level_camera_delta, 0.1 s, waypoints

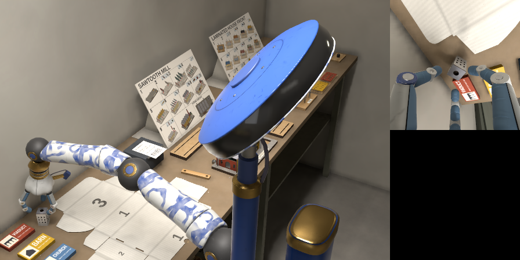R -531 1117 1316, -17 98 10, -1 10 -99, 58, tips 0 -37 146, 32 19 146, -32 19 146. Base. Camera 1180, -1 53 85, 100 1 0

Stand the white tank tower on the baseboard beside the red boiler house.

R501519500500502501491t500503500i495498500m505497500 B500500500
